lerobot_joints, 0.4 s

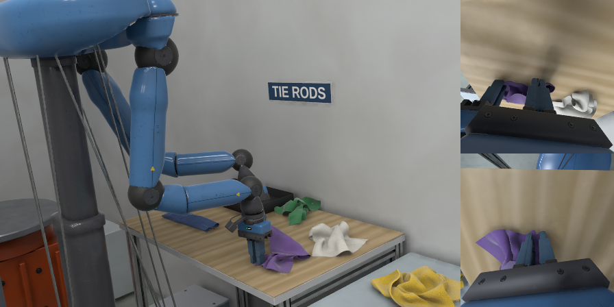R joints 11 -18 104 -1 -86 -23, 315 -263 874, 1 -1 -100, -20 98 -1, 14. L joints -42 17 73 15 -77 -49, 420 -171 929, 0 -34 -94, 100 0 0, 3. Torso joints 845. Base. Camera -632 -1452 1544, 58 78 -22, 79 -61 -9
{"right_j1.pos": 11.0, "right_j2.pos": -17.9, "right_j3.pos": 104.5, "right_j4.pos": -0.6, "right_j5.pos": -86.1, "right_j6.pos": -22.6, "right_grip.pos": 15, "left_j1.pos": -42.4, "left_j2.pos": 17.2, "left_j3.pos": 73.1, "left_j4.pos": 15.0, "left_j5.pos": -76.8, "left_j6.pos": -49.1, "left_grip.pos": 3, "t1.pos": 845.1, "forward.pos": 0.0, "left.pos": 0.0, "turn_left.pos": 0.0}

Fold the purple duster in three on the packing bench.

{"right_j1.pos": 12.1, "right_j2.pos": -17.5, "right_j3.pos": 103.5, "right_j4.pos": -0.9, "right_j5.pos": -85.6, "right_j6.pos": -23.6, "right_grip.pos": 8, "left_j1.pos": -42.4, "left_j2.pos": 17.4, "left_j3.pos": 72.8, "left_j4.pos": 15.0, "left_j5.pos": -76.8, "left_j6.pos": -49.1, "left_grip.pos": 6, "t1.pos": 844.7, "forward.pos": 0.0, "left.pos": -0.1, "turn_left.pos": 0.0}
